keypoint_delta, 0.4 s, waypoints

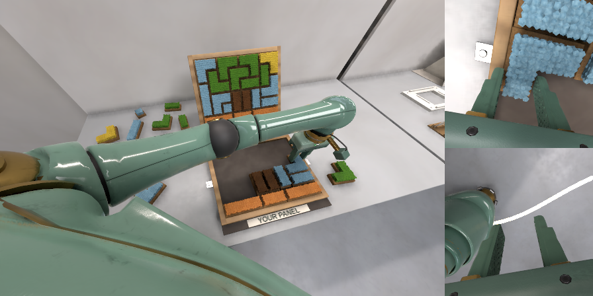R 490 343 -128, 0 100 0, 89 0 -45, 36. L 272 455 286, -1 100 0, -97 -1 -24, 36. Base. Head 26 54. Camera 486, 0 81 58, 100 0 0

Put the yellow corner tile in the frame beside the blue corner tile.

R500500500 L499492500493499497509499501 B500500500
